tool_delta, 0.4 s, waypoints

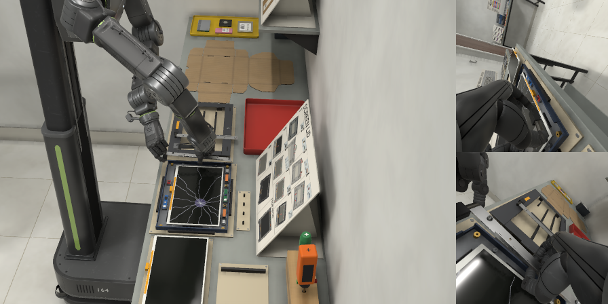R -65 1311 1535, 0 100 0, 4 0 100, 0, tips 15 31 88, 16 45 90, 5 37 60, -8 34 54, -18 33 49. L -187 1282 1525, 50 87 -5, 5 3 100, 24, tips 12 -13 104, 12 -60 105, 5 -38 53, -9 -36 47, -18 -35 43. Base. Camera 1340, 1 64 77, 100 -2 0

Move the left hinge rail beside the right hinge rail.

R498500488500501500504t500496503i499505502m500500502r500500501l500500501 L498500497499500500485t501476494i504522493m500500500r500501500l500500500 B500501500
